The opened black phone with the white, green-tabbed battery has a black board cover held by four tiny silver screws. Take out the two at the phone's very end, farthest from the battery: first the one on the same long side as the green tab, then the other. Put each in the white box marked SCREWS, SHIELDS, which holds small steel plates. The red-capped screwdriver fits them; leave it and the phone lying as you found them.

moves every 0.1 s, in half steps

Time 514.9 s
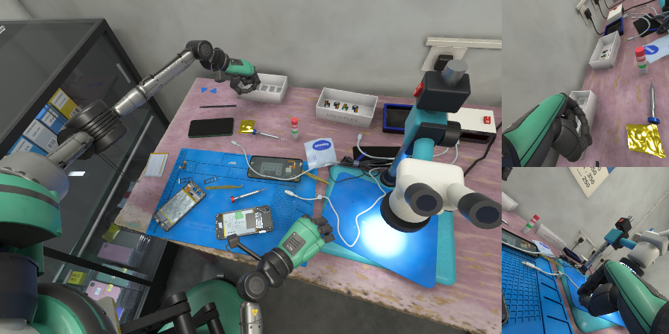C557 R516660303549579537555439556000t513540623i521548625m504550625r488551622l472553609e479638185 L475655417500600500407500462000t517460606i519449607m507456566r490458558l478459553e399601346

hold
hold
R500498500 L500498500
Re503510500 Le493504505
Re506518501 Le490510507
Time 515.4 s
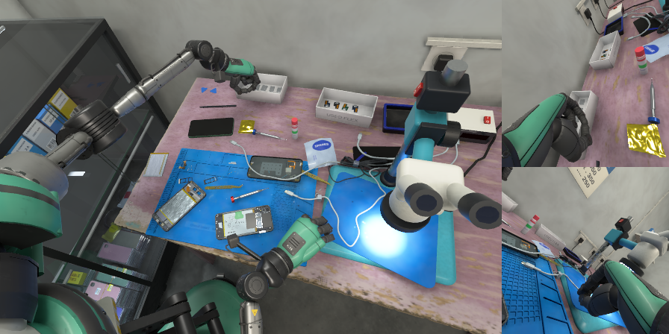C557 R516659303549579537555439556000t513540623i521548625m504550625r488551622l472553609e479639185 L475655417500600500407500462000t517460606i519449607m507456566r490458558l478459553e398601346

R500498500e507522500 L500498500e490514507
Re508524501 Le490516507
Re508530501 Le489520508
Re510536503 L499498498e487524509
R500496500e513540505 Le487526509
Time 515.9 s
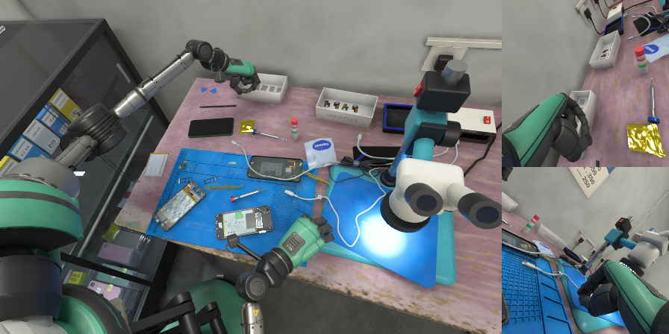C557 R516660303549579537556439556000t513540623i521548625m504550625r488551622l472553609e482646185 L475655417499600500407500462000t517460606i519449607m507456566r490458558l478459553e396606348

Re513542508 Le488526511
Re511544509 Le488526511
Re512546511 Le491526511
Re514548512 L499496498e491528511
Re513548515 Le492528510
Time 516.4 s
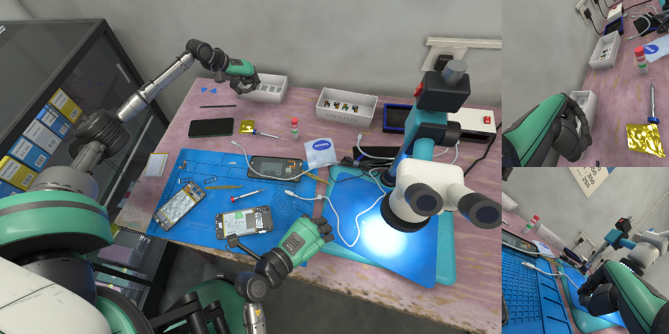C557 R516660303549579537556439556000t513540623i521548625m504550625r488551622l472553609e485659188 L475655417500600500407500462000t517460606i519449607m507456566r490458558l478459553e393613351

Re513548518 Le494528509
Re512548521 L500498500e495528511
R498498501e512550521 Le497528510
Re512550524 L500498500e497528510
Re513548525 Le499528508
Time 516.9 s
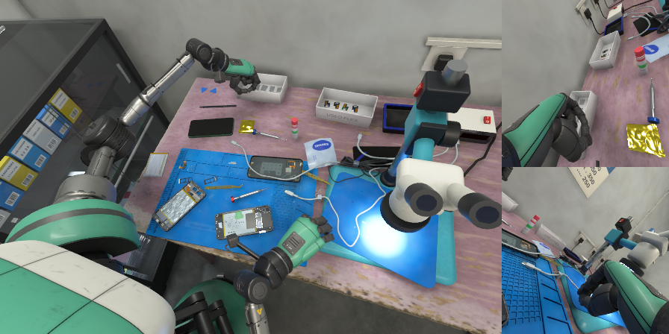C557 R516659303549579537556439556000t513540623i521548625m504550625r488551622l472553609e489672193 L475655417500600500407500462000t517460606i519449607m507456566r490458558l478459553e392621354

R500500500e511540522 L499500498e500524507
Re508532519 Le499520506
Re506526515 L498500501e501516504
R500502500e504520512 L500502500e502512503
Re503514508 Le501508502
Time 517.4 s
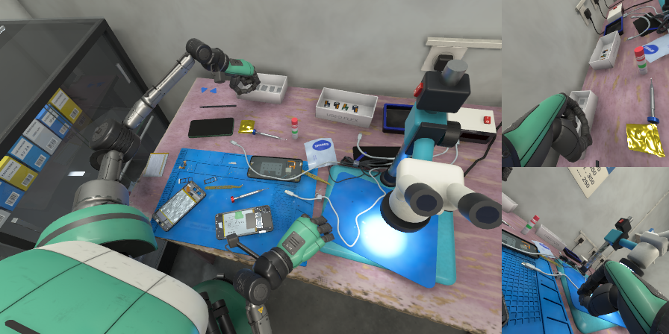C557 R516659303549579537556439556000t513540623i521549625m504550625r488551622l472553609e491681198 L475655417500600500407500462000t517460606i519449607m507456566r490458558l478459553e392626355

Ri500502500
hold
hold
hold
L500504500
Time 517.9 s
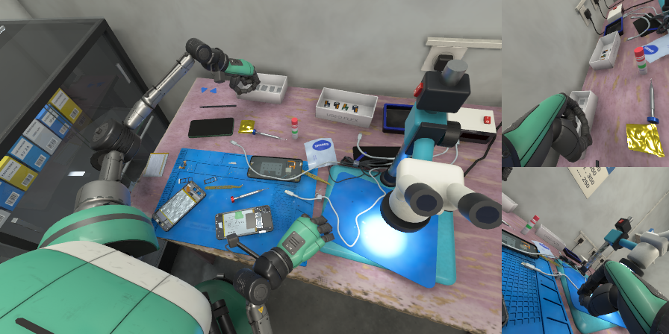C557 R516659303549579537556439556000t513540623i521548625m504550625r488551622l472553609e491682199 L475655417500600500407500462000t517460606i519449607m507456566r490458558l478459553e392626355

hold
L503502505504504502500
Ri501502500 L509502516510514503500
L512502524513522505500
L514504527516524506500
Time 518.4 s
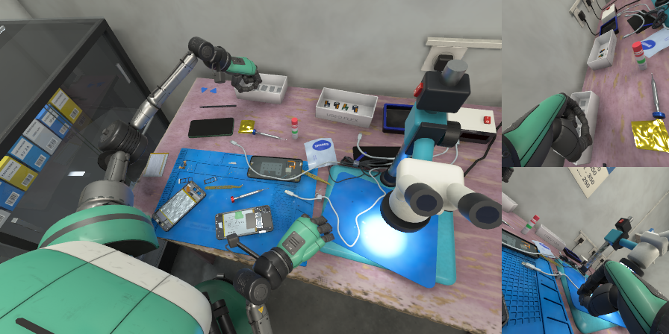C557 R516660303549579537556439556000t513540623i521548625m504550625r488551622l472553609e491682199 L476655420498600506404500471000t517460606i519449607m507456566r490458558l478459553e396629356

L514502527519524506500
L516502526519526506500i501503498
L516502526516526506500m500500499
L514504527516524506500t500496498r499500499
L514502527519524506500
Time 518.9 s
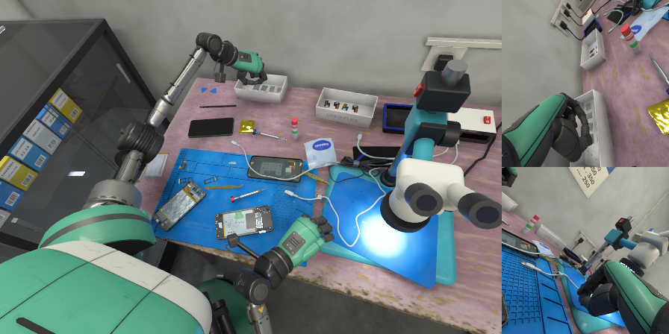C557 R516660303549579537556439556000t513540623i522548625m504550625r488551622l472553609e491682199 L480656428497597523400498495000t517460606i520449607m507456565r490458558l478459553e407630357

L514502527519524506500
L510508525516522506500
L509516520512518504500
L508524514508510501500
L503530508503504500500
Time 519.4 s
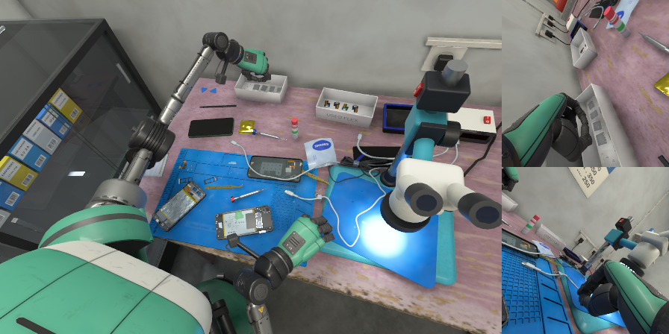C557 R516660303549579537556439556000t513540623i522548625m504550625r488551622l472553609e491682199 L484659435498593536401494512000t517460606i520449607m507456565r489458558l478459553e415630357

L501534504
L500536503
L501534502
L502530503
L500522503
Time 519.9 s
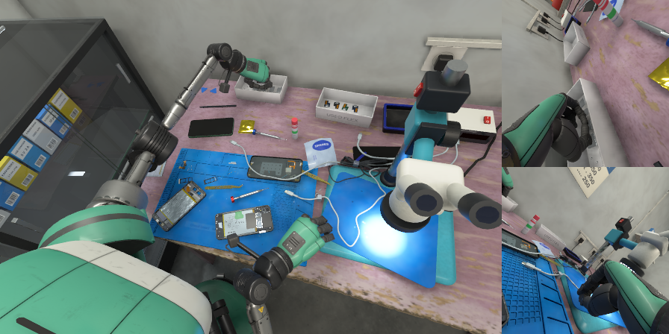C557 R516660303549579537556439556000t513540623i522548625m504550625r488551622l472553609e491682199 L484669436499593536401494513000t517460606i520449607m507456565r489458558l478459553e416633356

hold
hold
Ri500502500
L502500499
L502502499
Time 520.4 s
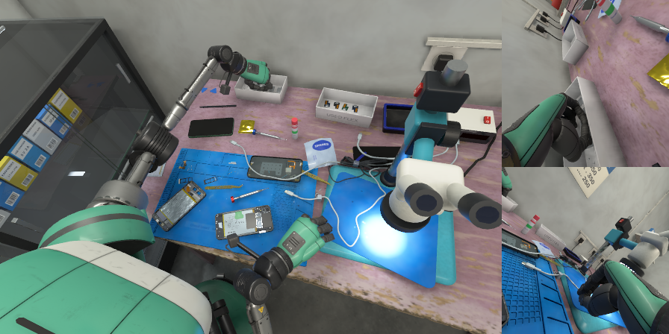C557 R516660303549579537556439556000t513540623i521548625m504550625r488551622l472553609e491682199 L484670436499593536401494513000t517460606i520449607m507456565r489458558l478459553e416633356

L500504500
L500508500
L500510500
L499510498
L499508498
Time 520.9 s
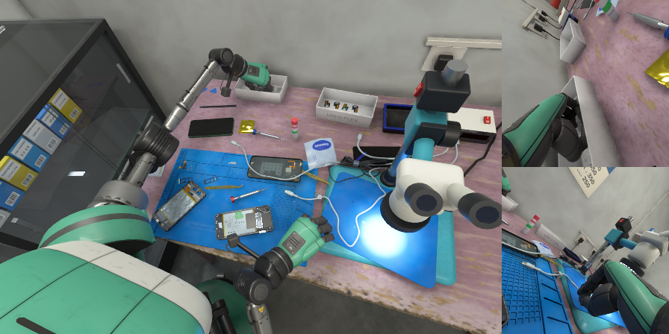C557 R516660303549579537556439556000t513540623i521548625m504550625r488551622l472553609e491682199 L484673436499593536401494513000t517460606i520449607m507456565r489458558l478459553e416634356

L500506500
L500504500
L500498500
Lt501497499
hold
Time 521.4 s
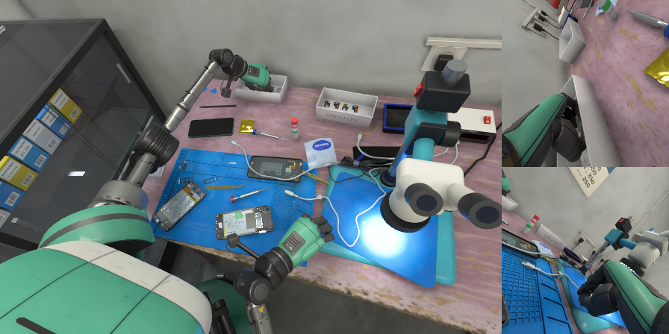C557 R516660303549579537556439556000t513540623i521548625m504550625r488551622l472553609e491682199 L484673436499593536401494513000t517460606i520449607m507456565r489458558l478459553e416634356

hold
Lm500500501r500500501
hold
Li500502499
Ri500503500 Lt500499499i500501499
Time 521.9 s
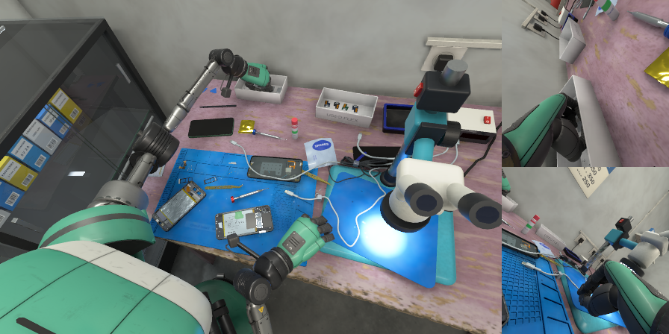C557 R516660303549579537556439556000t513540623i521548625m504550625r488551622l472553609e491682199 L484673436499593536401494513000t517460607i520449607m507456566r490458558l478459553e416634356

Lt500501500i500499500m500500499r500500499
Lt500503500i500496500m500500502r500501501l500500501
Lt500508500i499490500m500501505r500500502l500500503
Lt500506500m500500506r500500502l501502505
Lt500504500m499500505r501502504
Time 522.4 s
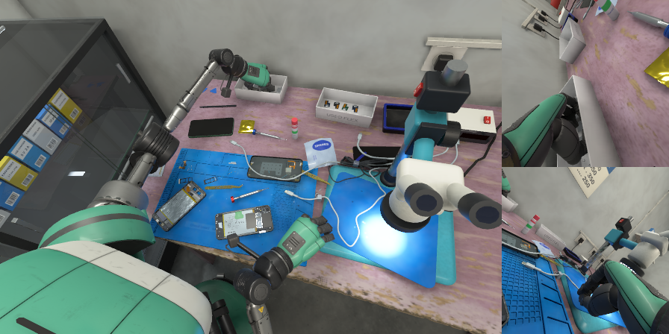C557 R516660303549579537556439556000t513540623i521548625m504550625r488551622l472553609e491682199 L484673436499593536401494513004t517467606i519439607m507456571r490459560l478460557e416634356

Li499498501m499500504l501501503
Lr500501503
Lr500500502l500500502
Lr500500502l500500501
hold
